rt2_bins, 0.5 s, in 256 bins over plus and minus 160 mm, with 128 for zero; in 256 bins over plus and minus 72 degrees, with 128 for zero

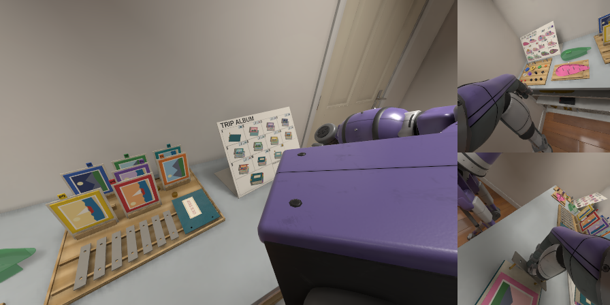R 89 -526 64, 0 0 -100, 57 82 0, 0, tips 14 43 123, 21 51 125, 4 49 125, -12 51 122. L 290 380 361, 0 0 -100, -100 0 0, 96, tips 15 12 123, 21 -106 124, 4 -106 125, -13 -107 122. Base. Head -65 30. Camera 140 -82 464, 36 -79 -50, -91 -42 0

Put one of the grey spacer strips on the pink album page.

0 128 127 129 128 128 128 255 128 128 128 128 128 128 128 128 128 128 128 128 128 128 128 128 128 128 0 128 128 128 128 128 128 128 128 128 128 128 128 128 128 128 128 128
